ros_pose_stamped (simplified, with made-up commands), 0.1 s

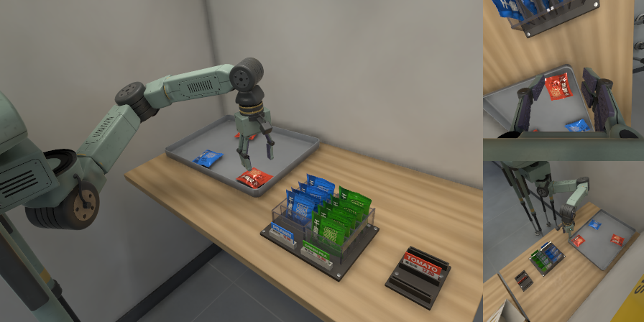R 694 -157 966, 2 -1 -100, -94 34 -2, 66. Base. Camera 156 -702 1438, 56 64 -53, 70 -71 -12
pose: {position: {x: 0.6945, y: -0.1574, z: 0.9663}, orientation: {x: -0.576, y: 0.817, z: -0.010, w: 0.006}}
gripper: {position: 0.0663}
base: {forward: 0.0000, left: 0.0000, turn_left: 0.000}

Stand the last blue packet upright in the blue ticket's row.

pose: {position: {x: 0.7065, y: -0.1020, z: 0.9627}, orientation: {x: -0.500, y: 0.866, z: -0.006, w: 0.007}}
gripper: {position: 0.0958}
base: {forward: -0.0001, left: 0.0000, turn_left: 0.000}
